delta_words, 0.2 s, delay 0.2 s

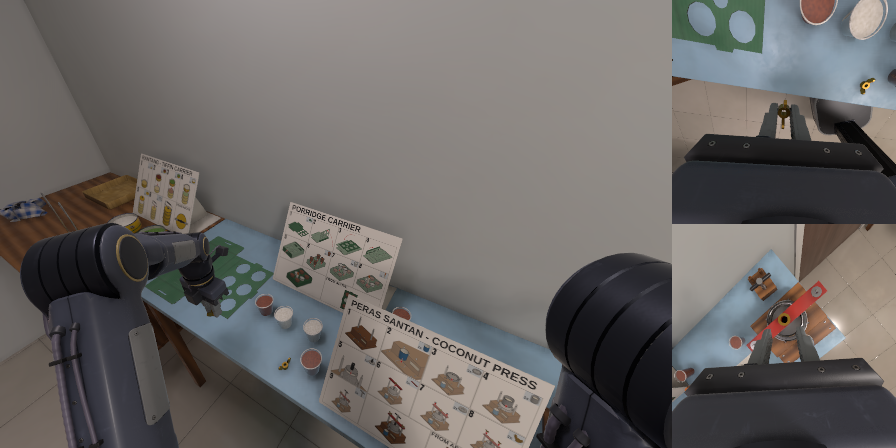R 574 456 149, 35 91 21, 40 5 -91, 34. L -334 647 489, 0 100 0, 90 0 -44, 17. Base. Camera 803, 0 59 81, 100 0 0

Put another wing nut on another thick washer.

R left 110 down 23 away 40 tipaway 2 ccw 5 tipleft 5 L right 0 close 9 B500500500
